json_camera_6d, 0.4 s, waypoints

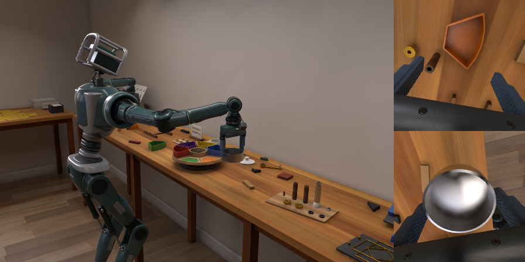R 156 89 1589, -1 97 25, -81 14 -57, 97. L -487 -157 2704, -1 97 24, 81 -13 56, 100. Base. Camera 1530, 0 -97 -25
{"right": {"position": [0.156, 0.089, 1.589], "rotation": [0.585, 0.210, -0.783, -0.811, 0.142, -0.567], "gripper": 0.097}, "left": {"position": [-0.487, -0.157, 2.704], "rotation": [-0.579, -0.206, 0.789, 0.815, -0.131, 0.565], "gripper": 0.100}, "base": [0.000, 0.000, 0.000]}

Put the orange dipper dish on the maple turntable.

{"right": {"position": [0.155, 0.089, 1.588], "rotation": [0.585, 0.211, -0.783, -0.811, 0.142, -0.567], "gripper": 0.087}, "left": {"position": [-0.487, -0.158, 2.704], "rotation": [-0.579, -0.206, 0.789, 0.815, -0.132, 0.564], "gripper": 0.101}, "base": [0.003, 0.012, -0.012]}
